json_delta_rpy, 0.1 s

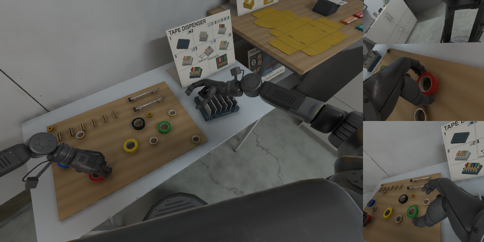R 477 -163 177, -18 83 -53, 98 18 -6, 74, tips 15 2 124, 23 91 125, 6 91 125, -10 40 66, -21 39 59. L 306 260 37, 0 0 -100, 35 94 0, 57, tips 15 -5 124, 24 -76 125, 6 -76 125, -10 -40 64, -21 -40 58. Base. Head -13 56. Camera 64 -16 677, 53 -12 -84, -22 -97 0

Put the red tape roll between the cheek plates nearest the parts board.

{"left": {"position": {"x": 4.5, "y": -9.9, "z": 14.8}, "rotation": {"roll": -1.4, "pitch": 0.3, "yaw": 0.6}, "grip": 0.43, "thumb": {"thumb_x": -0.7, "thumb_y": -1.2, "thumb_z": 0.0}, "index": {"index_x": 0.0, "index_y": 1.5, "index_z": -0.1}, "middle": {"middle_x": -0.5, "middle_y": 2.4, "middle_z": -0.5}, "ring": {"ring_x": 0.0, "ring_y": 0.0, "ring_z": -2.1}}}
